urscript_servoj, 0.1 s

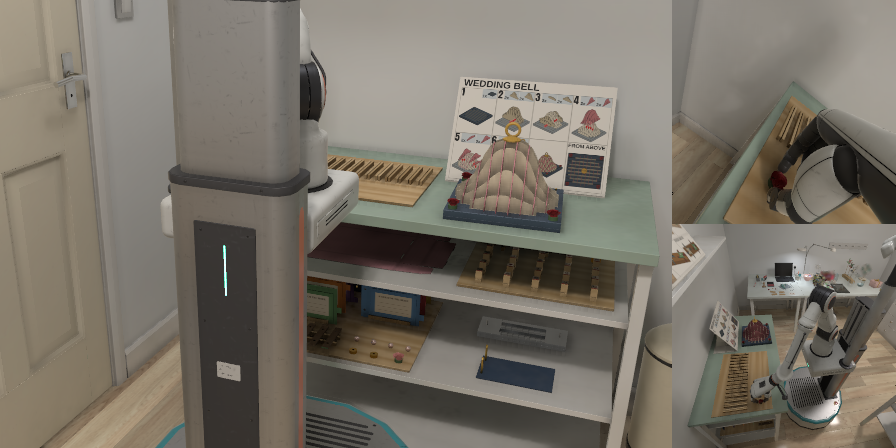R joints -36 26 127 -114 26 131, 532 267 796, 3 0 -100, 100 1 3, 12, tips 21 42 177, 22 89 178, 9 62 102, -14 57 91, -30 56 82. Torso joints 513. Base. Camera -1278 -541 1372, 89 29 -35, 32 -95 2
servoj([-0.6367, 0.4604, 2.2222, -1.9831, 0.4599, 2.2871])
rq_move(232)
set_thumb([0.021, 0.042, 0.177])
set_index([0.022, 0.089, 0.178])
set_middle([0.009, 0.062, 0.102])
set_ring([-0.014, 0.057, 0.091])
set_little([-0.030, 0.056, 0.082])
set_torso([0.513])
set_base([0.000, 0.000, 0.0000])

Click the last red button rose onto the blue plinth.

servoj([-0.6345, 0.3977, 2.2296, -1.8511, 0.4439, 2.1512])
rq_move(255)
set_thumb([0.022, 0.048, 0.175])
set_index([0.022, 0.084, 0.177])
set_middle([0.009, 0.062, 0.097])
set_ring([-0.014, 0.057, 0.087])
set_little([-0.030, 0.056, 0.079])
set_base([0.000, 0.000, -0.0002])
